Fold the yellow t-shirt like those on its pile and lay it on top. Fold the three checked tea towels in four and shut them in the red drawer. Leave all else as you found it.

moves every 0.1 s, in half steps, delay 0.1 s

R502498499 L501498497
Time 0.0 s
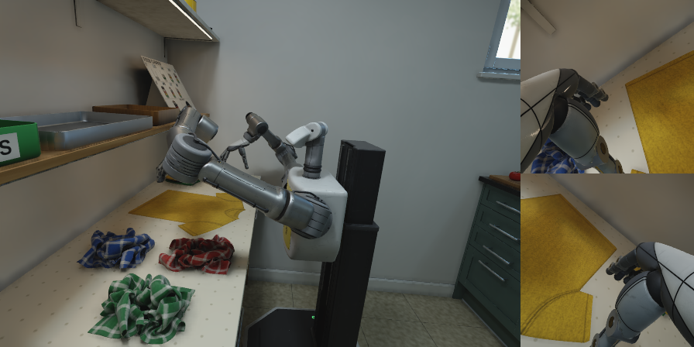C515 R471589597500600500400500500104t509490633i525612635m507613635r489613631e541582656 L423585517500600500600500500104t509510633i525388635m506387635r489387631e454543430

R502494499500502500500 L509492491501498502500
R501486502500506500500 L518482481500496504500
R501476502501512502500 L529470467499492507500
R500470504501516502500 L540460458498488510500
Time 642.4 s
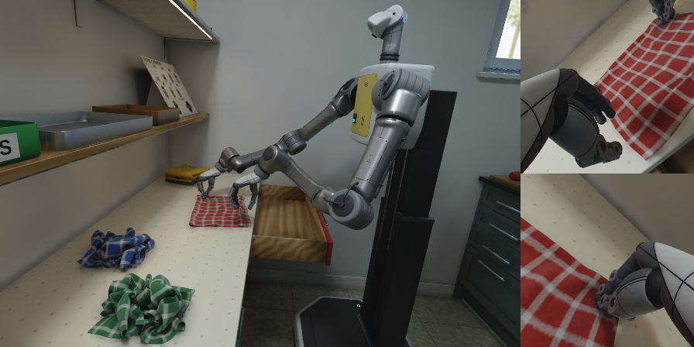C515 R437625584495600499401495485000t519550633i525556636m505542631r488552632e546557619 L488606512500600500598500483034t514475634i525425635m507424635r489424631e569576443

R493500499t504534480
R497500499t504534480
Rt504534480
R500500500t504534480
Rt504534480
Rt504534480 L498498501t500498500i500502500m500502500r500502500
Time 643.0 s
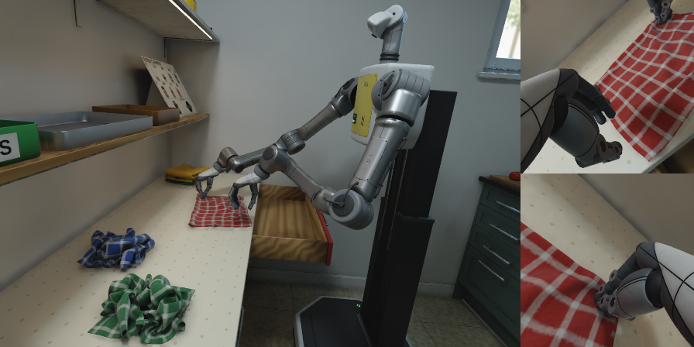C515 R435625583495600499401495484000t519550633i525556636m505542631r488552632e544556617 L488606512500600500598500483034t514475634i525425635m507424635r489424631e570576443

Rt504534480 L486498504t501495500i500505500m500505500r500505500
Rt504534480 L471500509501498502500i500505500m500505500
Rt504534480 L457502513501496502500t501496500i500505500m500505500r500504500
Rt504534480 L448504517501494502500t501496500i500505500m500505500r500504500
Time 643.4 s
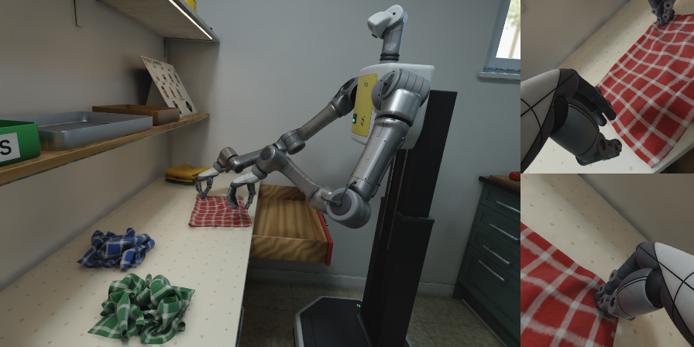C515 R435625583495600499401495484000t519550633i525556636m505542631r488552632e544556617 L485606513500600500599500483026t515471634i525429636m507428635r489428631e567576444

Rt504534480 L443506519501494502500m500504500r500504500
Rt504534480 L442510518499494503500t501496500r500503500
Rt504534480 L443514515500494504500t500497499i500503499r500502500
Rt504534480 L445516514502494504500t501492498i499505498m500503499
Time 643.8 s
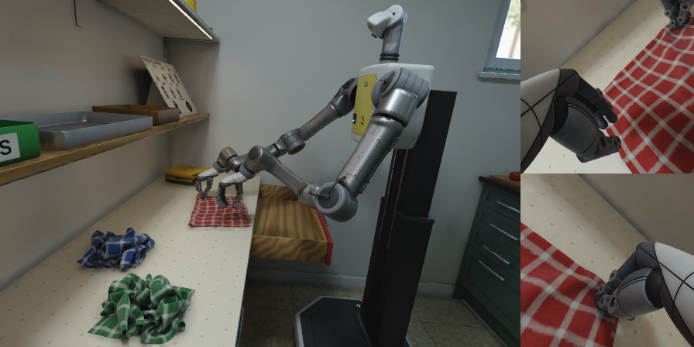C515 R435625583495600499401495484000t519550633i525556636m505542631r488552632e544556617 L472608517499600500599501487017t516467634i525433636m507433635r489432631e559574452

Rt504534480 L446516511502494504500t500501500i499500500m500501500e464484527
Rt504534480 L450520510502492504500t500498500i500501500m500501500e466484527
Rt504534480 L453526508502492504500t500495499i500503500m500501500
Rt504534480 L457532506501492502500t500501501i501498501m500499500e467480524
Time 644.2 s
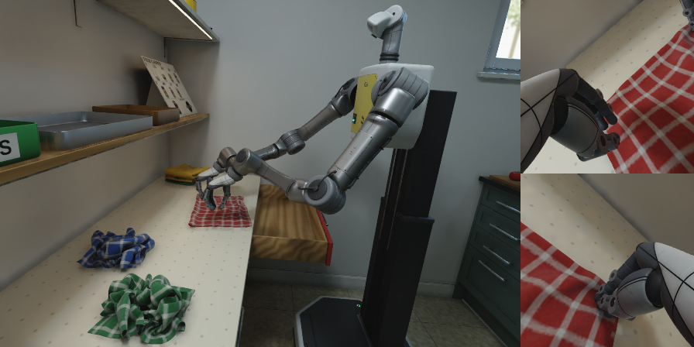C515 R435625583495600499401495484000t519550633i525556636m505542631r488552632e544557617 L460612520497600500600503492012t516464633i524436635m507435635r489433631e552571458

Rt504534480 L463538506501492502500e465476516
Rt504534480 L470538503501494502500e473482519
Rt504534480 L480530500501494502500i500499500e486492522
Rt504534480 L487520501t500501500
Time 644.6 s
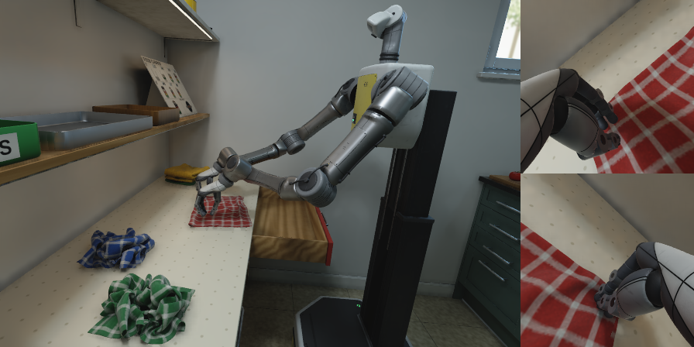C515 R435625583495600499401495484000t519550633i525556636m505542631r488552632e544556617 L452620521497600500600503498014t516464634i525434636m507434635r489433631e546567462

Rt504534480 L496510500
Rt504534480
Rt504534480
Rt504534480
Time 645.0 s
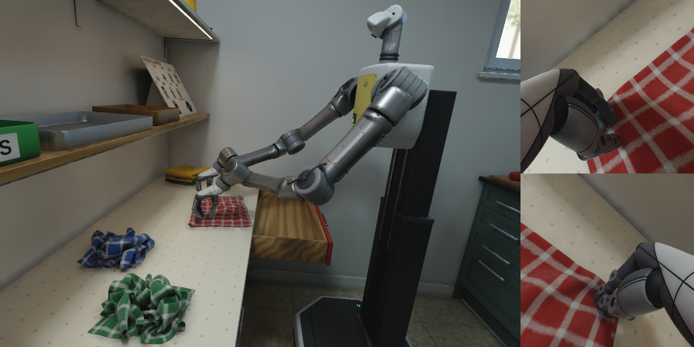C515 R435625583495600499401495484000t519550633i525556636m505542631r488552632e544556617 L450623521497600500600503499015t516465634i525434636m507434635r489433631e545567464

Rt504534480
Rt504534480 L500502500
Rt504534480 L500506500
Rt504534480 L502508499
Rt504534480 L502506499
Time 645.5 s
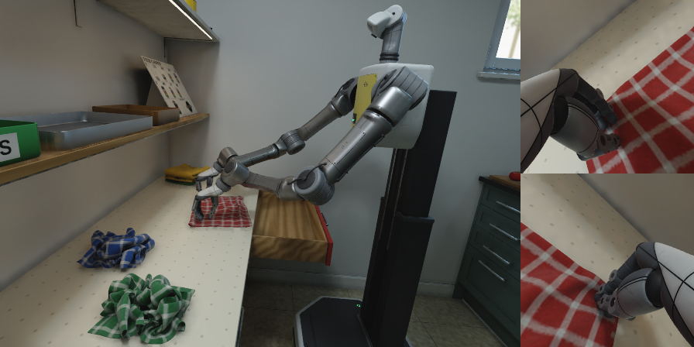C515 R435625583495600499401495484000t519550633i525556636m505542631r488552632e544556617 L450624521496600500600504499015t516465634i525434636m507434635r489433631e545567464

Rt504534480 L502504499
Rt504534480
Rt504534480 L502502499
Rt504534480
Rt504534480
Rt504534480
